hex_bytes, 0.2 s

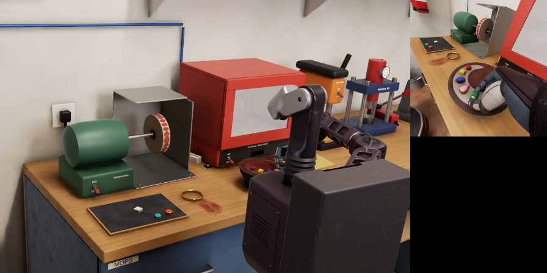R 308 643 1603, -22 87 -45, -90 0 44, 10, tips 13 22 105, 13 53 106, 6 37 57, -8 34 51, -18 34 45. Base. Camera 733, 3 33 94, 100 -8 0

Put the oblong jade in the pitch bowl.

8088057F38037D5802DD37F77BC80D7FD8508118017FF7F080180D7F1800800800800800800
